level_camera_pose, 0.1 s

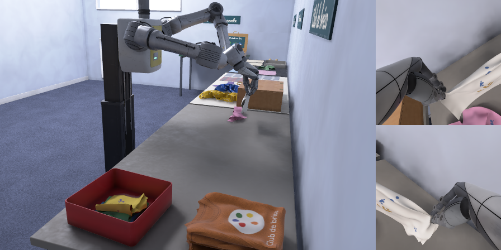R 353 370 1646, 2 100 0, 97 -2 -22, 0, tips 17 43 135, 27 55 136, 2 53 136, -12 50 131. L 401 370 1858, 1 100 0, -98 1 22, 0, tips 17 -42 135, 26 -53 135, 6 -53 135, -12 -51 131. Base. Camera 586, 1 33 94, 100 -3 0
R588592662502600500597498478000t500500500i500500500m500500500r500500500 L600593715501600500402501522000t500500500i500500500m500500500r500500500 B500500500

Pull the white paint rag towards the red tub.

R583592661501600500598499480000t504536483i494482491m503489494r500501500 L594592714501600500402501520000t505466483i494520490m500508496
